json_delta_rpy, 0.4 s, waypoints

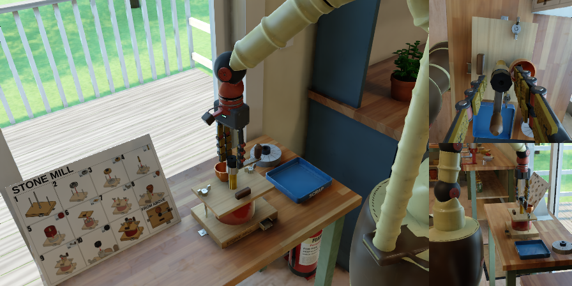R 342 447 239, 0 0 -100, 87 48 0, 46. Camera -508 666 892, 81 -16 -56, -23 -97 -5

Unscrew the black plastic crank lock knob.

{"arm": {"position": {"x": -0.1, "y": 0.1, "z": -0.3}, "rotation": {"roll": 0.3, "pitch": 0.0, "yaw": -30.6}, "grip": 0.15}}
